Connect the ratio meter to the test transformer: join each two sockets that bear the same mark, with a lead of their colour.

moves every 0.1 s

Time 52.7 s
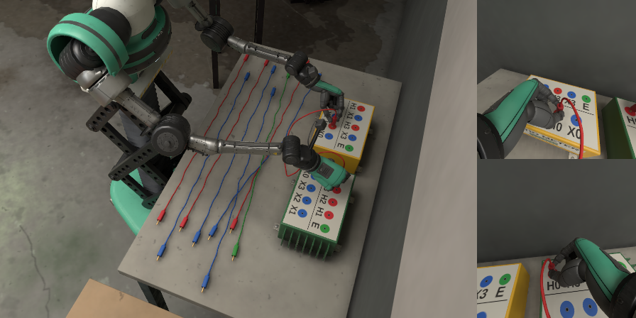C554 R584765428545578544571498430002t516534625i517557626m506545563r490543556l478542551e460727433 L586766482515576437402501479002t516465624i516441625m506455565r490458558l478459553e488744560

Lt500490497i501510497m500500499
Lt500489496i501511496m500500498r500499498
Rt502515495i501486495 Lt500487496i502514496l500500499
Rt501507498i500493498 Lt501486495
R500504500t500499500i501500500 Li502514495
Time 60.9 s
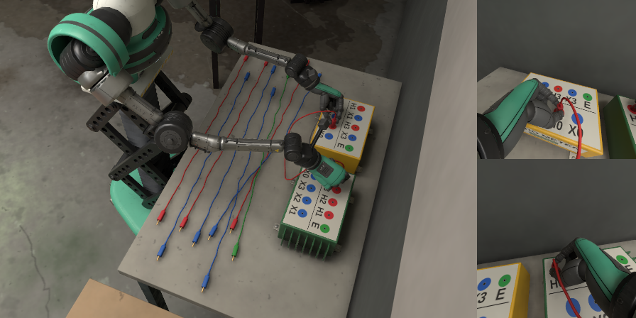C554 R585768429545579542567501425000t516538623i516560626m507545563r490543556l478542551e461727435 L587769482514577437402501479001t515464624i516442626m507454562r489457555l477458550e488744559

Rt504535481 L500500500t503485495i503516494
R500500499t503526488i506468484m500500502r500499502l501499501 Lt501495498i501506498
Rt501507497i502487495m499499504r500499504l501498505 Lt500501500i500499500
R499498499t499493501i499503499m499499509r500497507l501498507 L499498501i500499500
R495492497t499491501i499505499m500499506r500498507l500499504 L498493504t500501500i500498500
R489484493t499492501i499505500m500500503r500499505l500500502 L496486509t500502500i499498500
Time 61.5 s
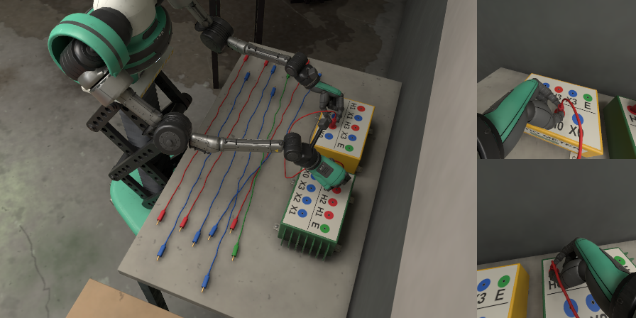C554 R584766428545579542566501425007t515531624i515563625m506543571r490540564l478539557e461728434 L586767483514577437402501479005t515467624i516439626m507454562r489457555l477458550e488744560

R479475489497499501500m500500502r500500502l500500502e481507477 L491477517502501500500t500504500i499496500
R469469484494498504500t500499500i500501500m500500502r500500502e475506470 L486471524506502500500t500503500m500501502r500501502l500501501
R460471483491497507500m500500502e472506469 L482470527511503500500t500502500m500501504r500501504l501502505e502496527
R454476483488496509500m500500502 L478475528515505499500m500502507r501502507l501501503
R451482483486495510500 L474480530517506499500m500503506r500501504l501502505
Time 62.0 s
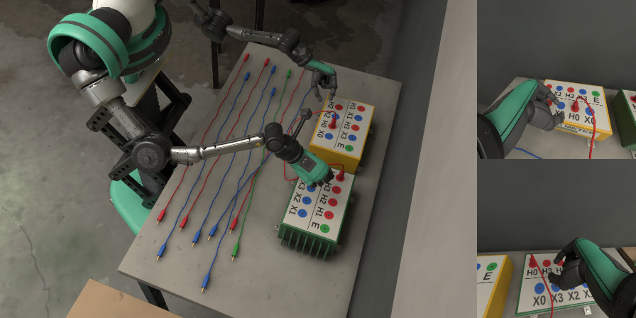C554 R567754420537587532569497428011t515529624i515565625m506543573r490540566l478539559e448731421 L579755495513584448402505483009t515470624i515435626m507456566r490458559l478459554e488743571

R449486482486495510500 L472485531517505500500m500501506l500500503
R447490483487495510500 L470489531518505500500m500500505r500500502l500500503
R447493483487495510500 L469493530518505499500m499499504l501500502
R447497483486495510500 L468496530518506499500r500500502l501500502
R447499484486495510500 L468500531518506500500r500500502
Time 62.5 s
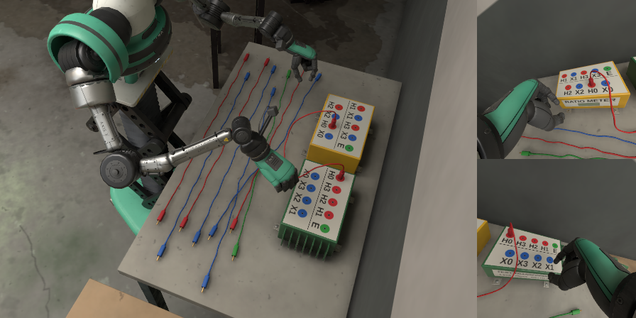C554 R536749410518598509576492436011t515529624i515565625m506543574r490540566l478539559e430731408 L562750514512597478401511496009t515470624i515435626m506457574r490459564l479460558e485741586

R446502484486495510500 L468503531518505500500r500500502l500500501
R446504484486495510500e459484478 L468505530518505500500l500501501
R447506484486495511500 L468507530518505500500r500501501
R447508484486495511500 L468509530518505499500r500501501e489486531
R447511484486496510500 L468513530518505499500e489484531
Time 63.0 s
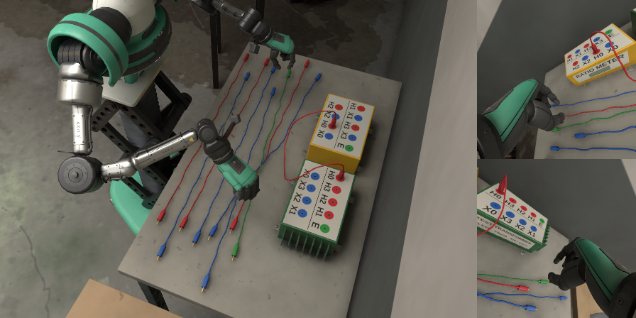C554 R507752401501599484583490445011t515529624i515565625m506543574r490540566l478539559e408723397 L545753531514599509401513508009t515470624i515435626m506457574r490460566l478461560e479736601

R447512484486496510500 L469515530518505500500e488483528
R448514484486496510500 L469516529518505500500
R449516484486496510500 L470518528518505500500
R449519485487496510500 L471521527518505500500
R450521485487495510500 L472523527518505499500
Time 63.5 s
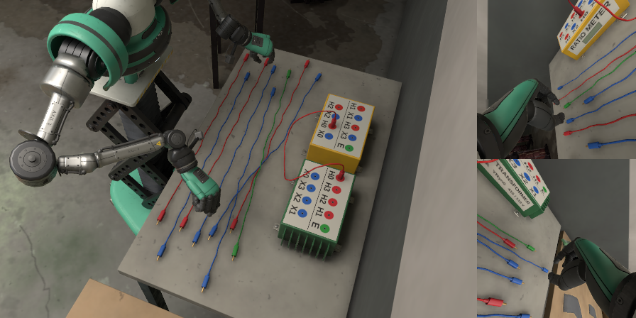C554 R482760393488592462587491452011t515529624i515565625m506543574r490540566l478539559e388701390 L531761546517592536402510519009t515470624i515435626m506457574r490460566l478461559e472727615

R452524485486495510500 L473526525517505499500
R453527486486496510500 L475530524517504499500
R455531487486496510500 L478533522518504499500
R458536487486496510500 L480536519518505499500
R465541489487496509500 L484537514516505500500
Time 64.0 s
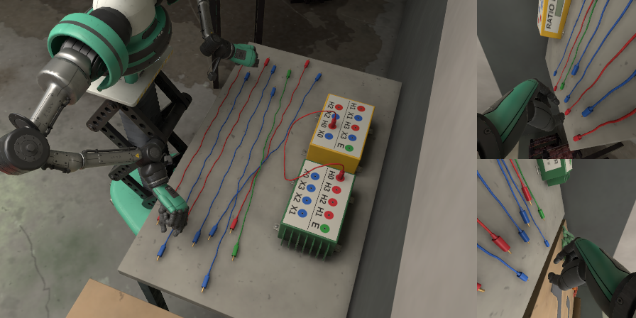C554 R456777384477574437593497462011t515529624i515565625m506543574r490540566l478539559e386687389 L518779560524574563405504531009t515470624i515435626m506457574r490460566l478461559e467724619

R473543492488496508500 L488537510514504500500
R483536496491497506500 L493530506511503499500
R492526499494499504500 L496522503506502499500
R498513500 L499512501502501500500
hold
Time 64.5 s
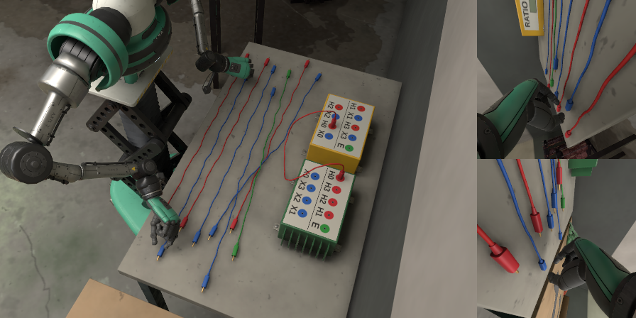C554 R449790382473564428594500465011t515529624i515565625m506543574r490540566l478539559e381704394 L515791562527564572406500535009t515470624i515435626m506457574r490460566l478461559e463730616

hold
R500500500
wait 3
R500499499
hold
hold
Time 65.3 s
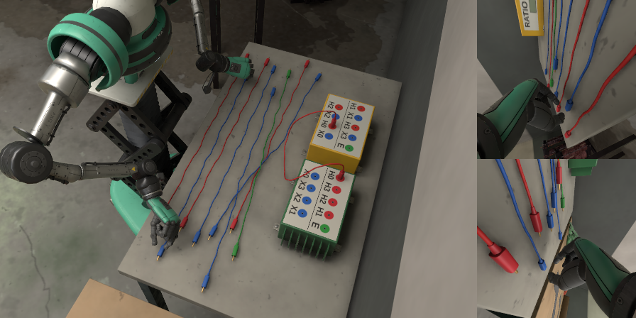C554 R449790382473564428594500465011t515529624i515565625m506543574r490540566l478539559e381704394 L515791562527565571406500535009t515470624i515435626m506457574r490460566l478461559e463730616

hold
R501505499 L502505499501499500500e503503497
R502511499 L503509498
R503514499 L504512498501499500500
R502515499 L503513499500499500500
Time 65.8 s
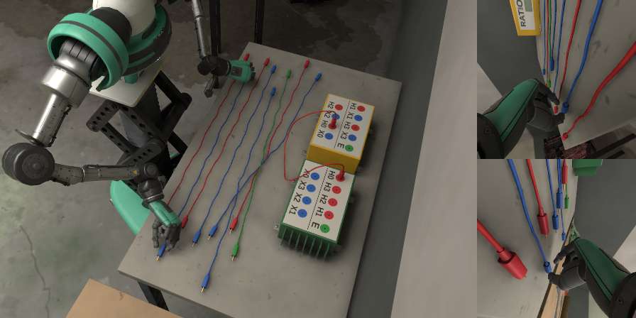C554 R450794381473564428594500465011t515529624i515565625m506543574r490540566l478539559e381708395 L516794562526564573406500534009t515470624i515435626m506457574r490460566l478461559e464732614

R501512499 L501511499
R501508500500499500500 L500507500
R500504500 L500503500
hold
Rt500501500 Li500501499
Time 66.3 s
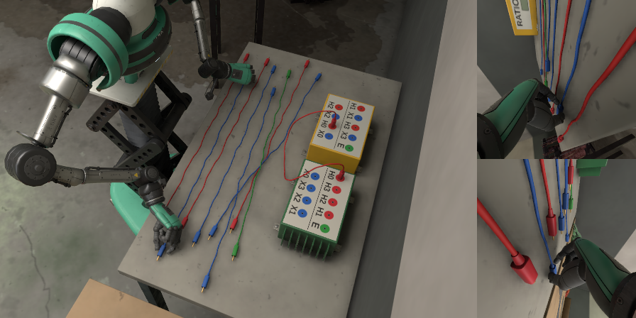C554 R451798381474564428594500466011t515529624i515565625m506543574r490540566l478539559e380711397 L517797562525564572406500533009t515470624i515435626m506457574r490460566l478461559e463733612

Rt501507499i501494499m500500499r500500499l501500499 L500500500
Rt502512497i502489497m500500497r500500497l501500497 Lt500499501i500505500
R500500500t502514496i502486496 Lt500496500
Rm500500497r500500497 Li500505500
Rm500500497r500500497l501500498 Lt500495500i501507500
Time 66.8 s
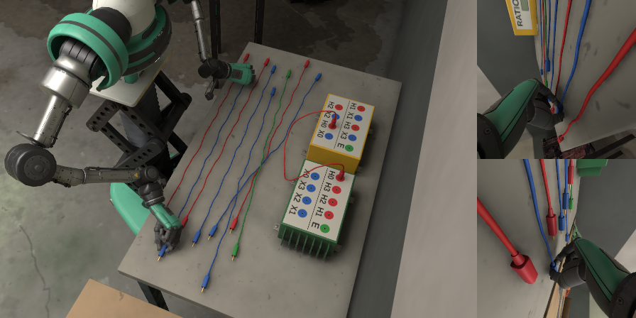C554 R451798381474564428594500466001t515536623i516560624m507543570r490540563l479539556e380711397 L517797562525564572406500533004t515467624i515440626m506457574r490460566l478461559e463733612

Rt501504499i501495499m500500497l501500498 Lt500496500i501507500
Rt500501500i500498500m500500497r500500497l500500498 Lt500499500i501504499
Rm500500497r500500497l500500498 Lt501493497i502508496m500500499r500500499l501500499
Rt500503499i500497499m500500497 Lt501488495i502513494m501500497r500500497l501500497
R500498500t500503499i500498499m500501498r500501498l500501499 L500499500t501486495i502514494
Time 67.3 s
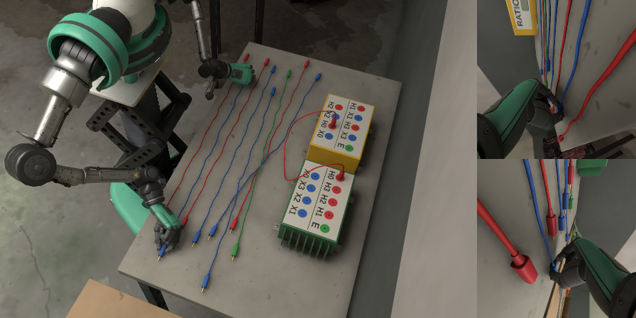C554 R450798381474564428594500466002t515534623i516560624m507543566r490540559l479540553e380711397 L517797562525564572406500533001t515466624i516442625m506457572r490460564l479461558e463733612

R502492502501501499500t500504499i500497499l500501499 L500492497499499500500t501489496i502511496m500500497r500500497l501500497
R505483505503502497500r500502499 L500483493496498500500t501493498i501507498m500500497r500500497l501499497
R511471509507503494500 L503471488491497500500t501495499i501505499m500500497
R518461512510504491500 L507462483487496500500t501494499m500500497r500500497l500500498
R525457512512505489500 L514458479484495500500i501506498m500500497r500499498l500499498
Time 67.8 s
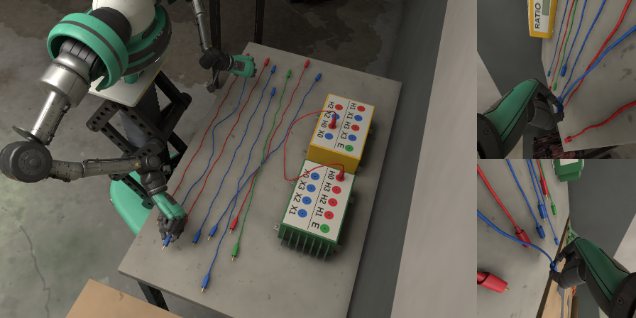C554 R456785386478574437592495461003t515535623i516560624m507544565r490542558l479541552e382702393 L518784555522574563404504528002t515466624i516442626m506456568r490460560l479460554e464732614

R531458512513506488500 L520458477483494500500m500500497
R536460511513506488500 L525460476482494500500e513503492
R539462510513506488500 L527463475482494500500m500499499r500499499e515506488
R541465509514506488500 L530466475482494500500
R543468508514506487500e506518502 L532469474482495500500
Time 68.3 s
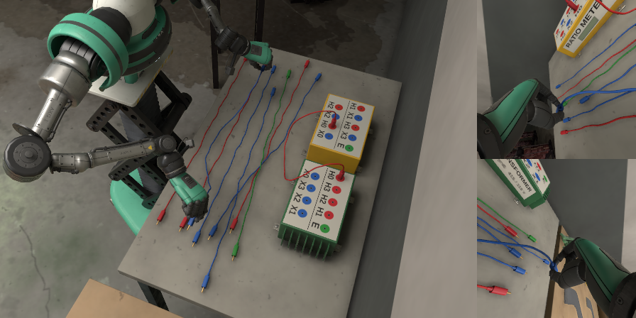C554 R476765392490591459585486449003t515535623i516560624m507544565r490542558l479541552e386696390 L532765542516591538402511515003t515466624i516442625m507455565r490459558l479459553e471734608

R544470508513506487500e509529504 L534470474482495500500
R545472508513506487500 L535472474482494500500
R546475508513505488500 L536474474482494499500
R547476508513505488500 L537476473482494499500t501493498
R547478508513506487500 L538478473482494499500
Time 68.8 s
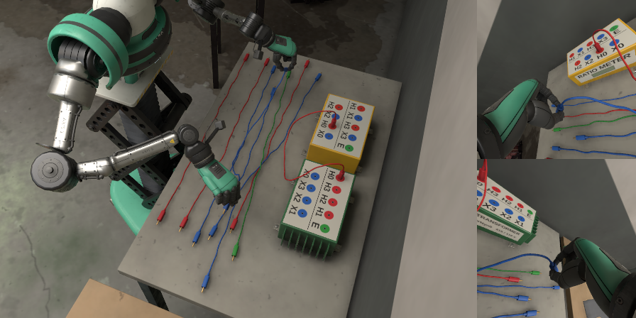C554 R501751397509598482575482436003t515535623i516560624m507544565r490542558l479541552e395715394 L551752526513599508401513501003t515466624i516442625m507455565r490459558l479459553e480741593

R547479508513506487500t501505499i501495499 L538480473482495500500t501491498i501508498m500500499r499499499l500500499
R548481509513506487500t501506498i501493498m500501499r499501499l500501499 L538482473482495500500t501490497i501509497m500500498l500499499
R549483509513506487500t501508498i501492498 L538483472482494499500t502489496i502511496r500499498e518498470
R549486509513506487500t501509497i501491497m500500498r499501499 L539486472482494499500t502488496i502513496
R550488509513506487500t501510497i502490497m500500499r500501499 L539489471482494499500t502487495i502513495m500500499r500499499l500500499
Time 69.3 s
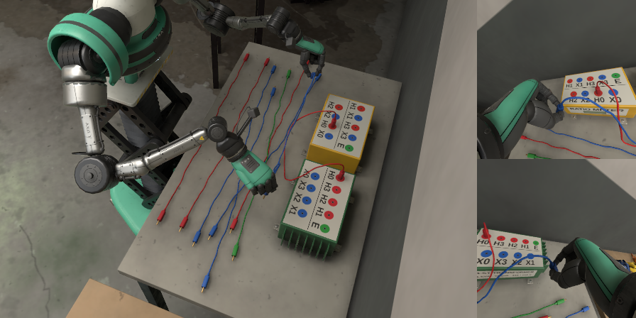C554 R528742402530595504563483425002t515535623i516559624m507545563r490543557l478542552e416728402 L571743510513596477401511487002t516466624i516442626m507455564r490457556l479458552e490741576

R550493510513506487500t501511497i502489497l500500499e537511518 L539494471482494499500
R550498510513506487500i502489496e534509519 L539499471482494499500
R547510509513506487500t501512496e528511522 L537511472482494499500
R542522509512506487500i502488496e520513523 L531524476482494499500
R528536506512506488500 L520537485483494499500
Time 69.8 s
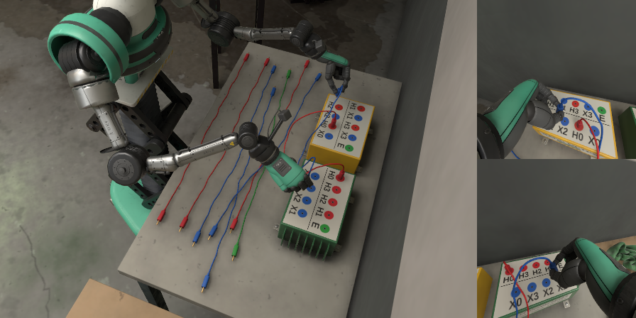C554 R552745408549585520553489416002t515536623i516559625m507545563r490543556l478542551e433734413 L588745495517586451403505475002t516466624i516442625m507455563r490457556l478458551e494740562

R513543502511506489500 L509543493485494499500
R502539500508504492500 L502537499489496499500
R498527499504503495500 L499527501493498499500
R498514499502502497500t502510497i501490497 L499514502t501489497i502511496
Rt502505499i500494498 Lt501493498i501506498
